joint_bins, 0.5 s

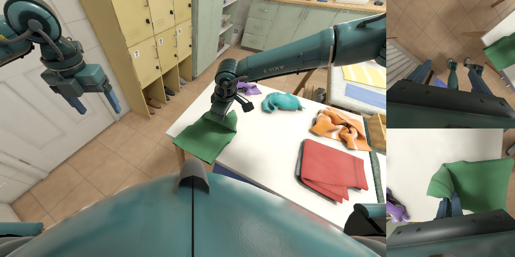R joints 107 22 -125 97 -88 64 14, 492 -118 920, 17 -11 -98, -83 52 -20, 8. L joints 86 61 -71 116 -85 105 -123, 399 267 1052, 0 0 -100, 3 -100 0, 90. Torso joints 412. Base. Head 0 52. Camera 105 0 1333, 62 0 -78, 0 -100 0

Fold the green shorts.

127 128 128 127 128 128 126 0 128 126 128 126 128 128 128 208 128 74 161 128 128 128
